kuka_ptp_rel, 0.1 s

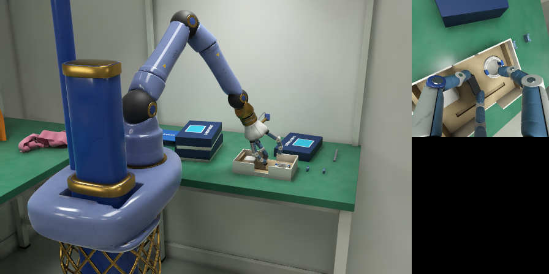R joints 9 42 -27 117 9 3 108, 453 -322 855, 18 -43 -88, -81 -57 11, 54, tips 0 -29 147, 38 22 146, -27 16 147. Torso joints 554. Base. Camera -1086 -645 1463, 89 33 -32, 35 -94 -1

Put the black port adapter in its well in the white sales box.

PTP_REL {A1 -0.27, A2 0.27, A3 -0.16, A4 0.29, A5 0.14, A6 -0.74, A7 0.14}
GRIP(38.7)
